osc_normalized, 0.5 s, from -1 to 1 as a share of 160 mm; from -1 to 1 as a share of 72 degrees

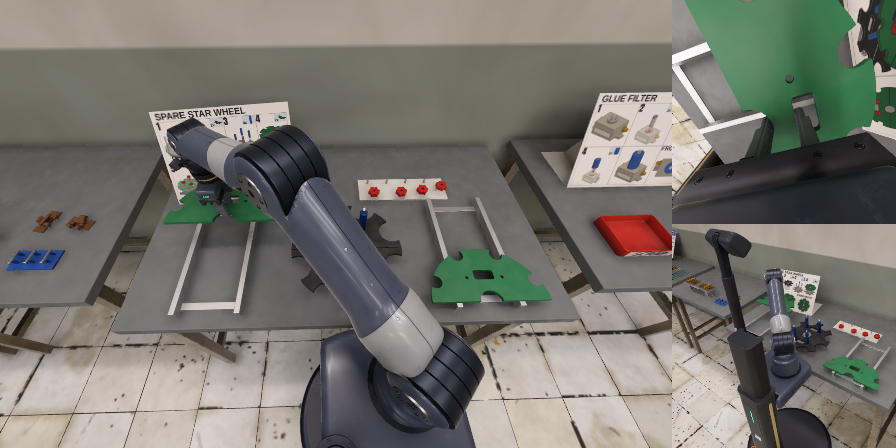R 498 429 155, 0 -1 -100, 100 -2 0, 33. Base. Head -3 54. Camera 14 152 734, 58 -3 -81, -5 -100 0

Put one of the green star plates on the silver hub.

[-0.047, -0.687, 0.241, 0.002, 0.001, 0.000, 1.00, 0.000, 0.000, 0.000, 0.000, 0.000]
